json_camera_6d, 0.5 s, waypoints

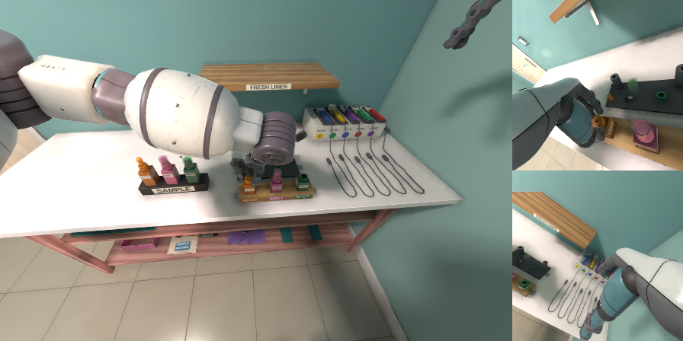R 422 -223 302, 0 71 71, -10 -70 70, 119, tips 21 -14 152, 30 130 154, 6 130 155. L -24 24 569, 1 70 71, 69 51 -52, 30, tips 21 -33 153, 34 -83 154, 9 -84 155. Base. Head -5 45. Camera 519, 0 -70 -71
{"right": {"position": [0.422, -0.223, 0.302], "rotation": [-0.995, 0.069, -0.066, -0.095, -0.704, 0.704], "gripper": 0.119, "thumb": [0.021, -0.014, 0.152], "index": [0.030, 0.130, 0.154], "middle": [0.006, 0.130, 0.155]}, "left": {"position": [-0.024, 0.024, 0.569], "rotation": [0.728, -0.493, 0.476, 0.685, 0.514, -0.516], "gripper": 0.030, "thumb": [0.021, -0.033, 0.153], "index": [0.034, -0.083, 0.154], "middle": [0.009, -0.084, 0.155]}, "base": [0.000, 0.000, 0.000], "head": [-0.096, 0.789]}

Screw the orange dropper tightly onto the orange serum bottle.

{"right": {"position": [0.422, -0.224, 0.300], "rotation": [-0.995, 0.068, -0.067, -0.095, -0.707, 0.701], "gripper": 0.119, "thumb": [0.021, -0.014, 0.152], "index": [0.030, 0.130, 0.154], "middle": [0.006, 0.130, 0.155]}, "left": {"position": [-0.024, 0.023, 0.568], "rotation": [0.711, -0.500, 0.494, 0.703, 0.508, -0.498], "gripper": 0.029, "thumb": [0.022, -0.033, 0.153], "index": [0.034, -0.083, 0.154], "middle": [0.009, -0.084, 0.155]}, "base": [0.000, 0.000, 0.000], "head": [-0.095, 0.788]}
